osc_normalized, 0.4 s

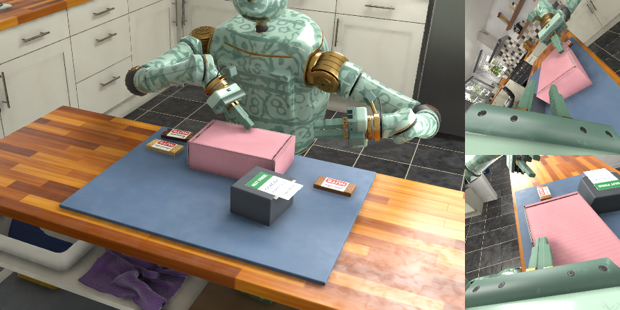R 466 162 106, 1 79 -61, 100 5 8, 0. L 461 374 147, 43 -89 -14, -47 -9 -88, 28. Base. Camera 1679 939 774, -73 -50 -47, -57 82 1

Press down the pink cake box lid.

[-0.003, 0.001, -0.006, -0.001, 0.003, -0.004, 0.99, 0.002, 0.000, 0.001, 0.001, 0.005, -0.003, 0.50, 0.000, 0.000, 0.000]
